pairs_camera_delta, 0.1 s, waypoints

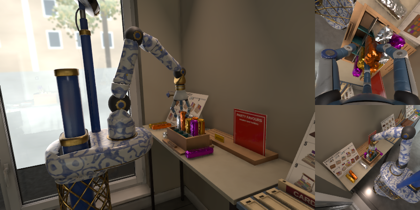R 146 56 1139, 7 98 19, 92 -14 36, 54, tips 0 -39 147, 29 16 148, -29 15 148. Base. Camera 449, -5 -98 -18

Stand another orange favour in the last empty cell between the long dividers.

position x=+0 y=-1 z=+0 rotation rx=+0.1 ry=+0.0 rz=-0.1 grip=-14 thumb thumb_x=+0 thumb_y=+0 thumb_z=+0 index index_x=-3 index_y=-1 index_z=+0 middle middle_x=+3 middle_y=-1 middle_z=+0 | base forward=+0 left=+1 turn_left=+0.0
